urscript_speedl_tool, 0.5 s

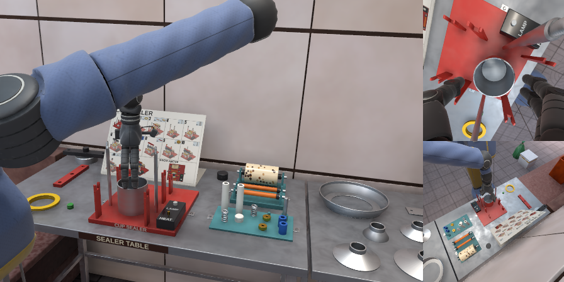R -247 507 1135, -1 100 1, 13 1 -99, 119, tips 0 -72 177, 15 70 179, -15 69 179. Base. Camera 659, 1 32 95, 100 -4 0

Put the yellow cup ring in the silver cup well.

speedl(in_tool([-0.169, -0.042, -0.085, 0.00, 0.00, 0.00]), a=5)
rq_move(38)
set_thumb([0.000, 0.000, 0.000])
set_index([0.000, 0.000, 0.000])
set_middle([0.000, 0.000, 0.000])
set_base([0.000, 0.000, 0.000])
